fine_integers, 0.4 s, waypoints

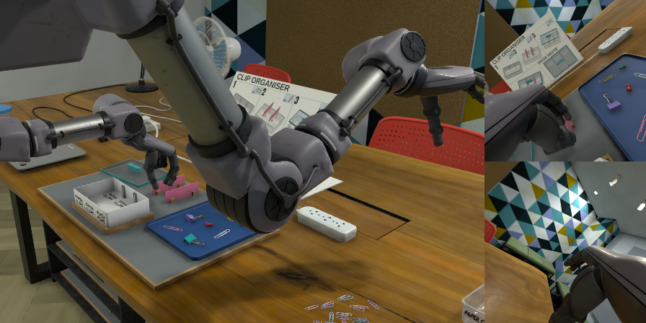R 691 -244 336, 47 -32 -82, 79 -27 55, 96, tips 15 -12 123, 26 105 124, 5 106 125, -16 106 122, -40 102 103. L 443 359 85, 0 0 -100, -100 0 0, 21, tips 15 -29 125, 22 -65 125, 5 -65 125, -11 -40 66, -27 -37 60. Base. Camera -163 -626 589, 62 70 -37, 75 -66 0
69125,-24434,33609,21190,14491,2951,9600,1501,-1203,12307,2592,10542,12444,500,10633,12533,-1610,10618,12174,-3972,10202,10319,44268,35894,8461,-22213,22215,-11,2098,1509,-2884,12451,2207,-6508,12533,500,-6458,12532,-1132,-4032,6615,-2700,-3743,5998,0,0,0

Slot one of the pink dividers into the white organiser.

69109,-24413,33541,21196,14493,2941,9600,1499,-1201,12307,2591,10539,12445,500,10631,12533,-1610,10615,12175,-3972,10200,10320,46470,36555,8734,-26409,17075,61,2028,1521,-2896,12450,2211,-6465,12582,500,-6477,12540,-1124,-4041,6615,-2700,-3790,5979,-1,0,0
